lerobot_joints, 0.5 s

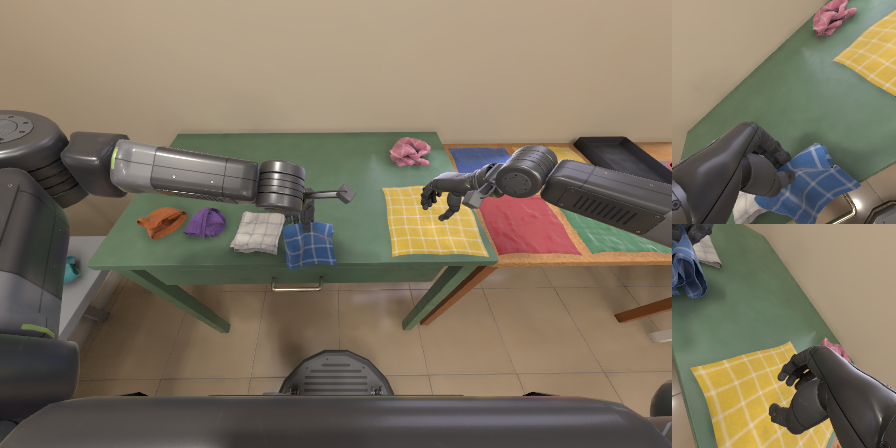R joints 87 67 -97 110 77 -44 12, 469 -259 954, 0 0 -100, 82 57 0, 33, tips 15 23 124, 21 71 126, 4 72 125, -13 72 122, -28 74 109. L joints 96 31 -105 120 56 -78 96, 417 67 962, -10 0 -99, -99 0 10, 0, tips 14 -37 125, 22 -51 126, 4 -51 126, -12 -47 122, -28 -50 109. Torso joints 334. Base. Head 0 52. Camera 74 -2 1418, 60 0 -80, 0 -100 0
{"right_j1.pos": 86.9, "right_j2.pos": 67.3, "right_j3.pos": -97.1, "right_j4.pos": 109.8, "right_j5.pos": 77.4, "right_j6.pos": -43.8, "right_j7.pos": 11.9, "right_grip.pos": 35, "right_thumb_x.pos": 15.2, "right_thumb_y.pos": 22.8, "right_thumb_z.pos": 124.0, "right_index_x.pos": 21.1, "right_index_y.pos": 70.9, "right_index_z.pos": 125.5, "right_middle_x.pos": 3.9, "right_middle_y.pos": 71.5, "right_middle_z.pos": 124.8, "right_ring_x.pos": -12.7, "right_ring_y.pos": 71.9, "right_ring_z.pos": 121.7, "right_little_x.pos": -27.8, "right_little_y.pos": 73.9, "right_little_z.pos": 108.9, "left_j1.pos": 96.2, "left_j2.pos": 31.3, "left_j3.pos": -105.4, "left_j4.pos": 120.1, "left_j5.pos": 55.6, "left_j6.pos": -78.0, "left_j7.pos": 95.7, "left_grip.pos": 0, "left_thumb_x.pos": 14.4, "left_thumb_y.pos": -36.6, "left_thumb_z.pos": 124.9, "left_index_x.pos": 21.6, "left_index_y.pos": -51.5, "left_index_z.pos": 126.0, "left_middle_x.pos": 3.8, "left_middle_y.pos": -50.7, "left_middle_z.pos": 126.4, "left_ring_x.pos": -12.3, "left_ring_y.pos": -47.3, "left_ring_z.pos": 121.9, "left_little_x.pos": -28.1, "left_little_y.pos": -49.5, "left_little_z.pos": 108.7, "t1.pos": 334.2, "forward.pos": 0.0, "left.pos": 0.0, "turn_left.pos": 0.0, "pan.pos": 0.0, "tilt.pos": 51.9}

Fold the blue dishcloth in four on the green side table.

{"right_j1.pos": 86.9, "right_j2.pos": 67.3, "right_j3.pos": -97.1, "right_j4.pos": 109.9, "right_j5.pos": 77.5, "right_j6.pos": -44.0, "right_j7.pos": 11.9, "right_grip.pos": 35, "right_thumb_x.pos": 15.3, "right_thumb_y.pos": 23.0, "right_thumb_z.pos": 124.0, "right_index_x.pos": 21.1, "right_index_y.pos": 70.7, "right_index_z.pos": 125.5, "right_middle_x.pos": 4.0, "right_middle_y.pos": 71.6, "right_middle_z.pos": 124.8, "right_ring_x.pos": -12.6, "right_ring_y.pos": 71.9, "right_ring_z.pos": 121.7, "right_little_x.pos": -27.8, "right_little_y.pos": 74.0, "right_little_z.pos": 108.9, "left_j1.pos": 93.3, "left_j2.pos": 28.8, "left_j3.pos": -105.2, "left_j4.pos": 105.5, "left_j5.pos": 65.2, "left_j6.pos": -72.0, "left_j7.pos": 83.1, "left_grip.pos": 0, "left_thumb_x.pos": 18.5, "left_thumb_y.pos": -69.8, "left_thumb_z.pos": 109.4, "left_index_x.pos": 19.0, "left_index_y.pos": -32.1, "left_index_z.pos": 116.9, "left_middle_x.pos": 4.8, "left_middle_y.pos": -40.3, "left_middle_z.pos": 120.9, "left_ring_x.pos": -12.2, "left_ring_y.pos": -47.5, "left_ring_z.pos": 121.7, "left_little_x.pos": -27.9, "left_little_y.pos": -49.4, "left_little_z.pos": 108.7, "t1.pos": 332.3, "forward.pos": 0.1, "left.pos": 0.0, "turn_left.pos": 0.0, "pan.pos": -0.1, "tilt.pos": 51.9}
